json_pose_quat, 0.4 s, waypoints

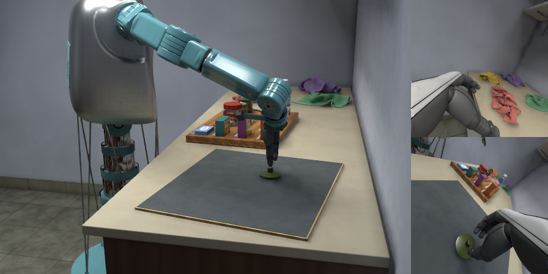R 346 -611 65, 0 0 -100, 52 86 0, 30, tips 15 24 125, 24 69 126, 6 69 125. L 428 429 218, 71 -41 -57, -50 -87 0, 91, tips 15 6 124, 21 -99 125, 4 -100 125. Base. Camera -186 -1720 484, 28 92 -28, 95 -30 -2
{"right": {"position": [0.346, -0.611, 0.065], "rotation": [0.002, 0.268, 0.963, 0.002], "gripper": 0.030, "thumb": [0.015, 0.024, 0.125], "index": [0.024, 0.069, 0.126], "middle": [0.006, 0.069, 0.125]}, "left": {"position": [0.428, 0.429, 0.218], "rotation": [0.120, 0.856, -0.230, 0.447], "gripper": 0.091, "thumb": [0.015, 0.006, 0.124], "index": [0.021, -0.099, 0.125], "middle": [0.004, -0.100, 0.125]}, "base": [0.000, 0.000, 0.000]}

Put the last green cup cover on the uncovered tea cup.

{"right": {"position": [0.347, -0.607, 0.037], "thumb": [0.015, 0.024, 0.124]}, "left": {"thumb": [0.014, 0.006, 0.124], "index": [0.021, -0.100, 0.125]}}
